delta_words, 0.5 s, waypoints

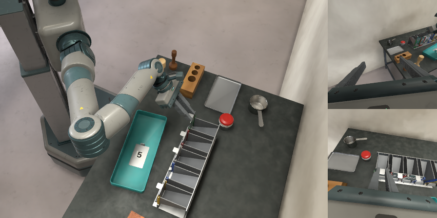R 130 1083 653, 59 77 -25, -39 0 -92, 19. L 98 929 1271, 65 50 -58, -65 -3 -76, 128. Camera 2051, 2 85 53, 100 -3 0

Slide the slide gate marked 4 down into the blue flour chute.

R left 10 up 96 near 20 tipaway 0 close 19 L left 1 up 1 away 1 tipaway 0
